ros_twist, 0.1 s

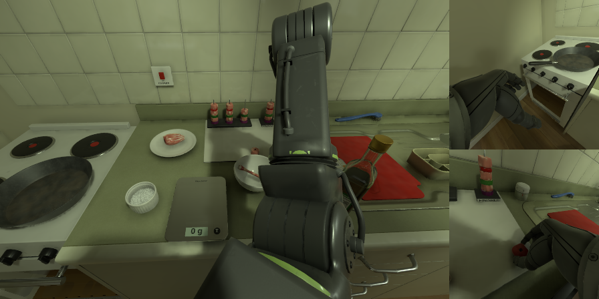R 183 -683 23, 39 -9 -91, -24 -97 0, 16, tips 12 19 104, 14 58 105, 6 37 59, -8 34 53, -18 33 48. L 459 294 211, 9 -46 -88, -98 -18 0, 72, tips 13 3 104, 18 -82 105, 4 -82 105, -11 -82 102, -23 -83 89. Base. Head -58 40. Camera 97 -73 498, 41 -65 -64, -85 -53 0

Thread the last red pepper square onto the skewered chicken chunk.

right_twist: {linear: {x: 0.090, y: -0.041, z: 0.167}, angular: {x: 0.00, y: 0.00, z: 0.00}}
right_gripper: {position: 0.001}
right_thumb: {thumb_x: 0.000, thumb_y: 0.000, thumb_z: 0.000}
right_index: {index_x: 0.000, index_y: 0.000, index_z: 0.000}
right_middle: {middle_x: 0.000, middle_y: 0.000, middle_z: -0.015}
right_ring: {ring_x: 0.001, ring_y: 0.000, ring_z: -0.010}
right_little: {little_x: 0.000, little_y: 0.000, little_z: 0.000}
left_twist: {linear: {x: 0.000, y: 0.000, z: 0.000}, angular: {x: 0.00, y: 0.00, z: 0.00}}
left_gripper: {position: 0.072}
left_thumb: {thumb_x: 0.000, thumb_y: 0.000, thumb_z: 0.000}
left_index: {index_x: 0.000, index_y: 0.000, index_z: 0.000}
left_middle: {middle_x: 0.000, middle_y: 0.000, middle_z: 0.000}
left_ring: {ring_x: 0.000, ring_y: 0.000, ring_z: 0.000}
left_little: {little_x: 0.000, little_y: 0.000, little_z: 0.000}
cmd_vel: {linear: {x: 0.000, y: 0.000}, angular: {z: 0.00}}
head: {pan: 0.00, tilt: 0.00}
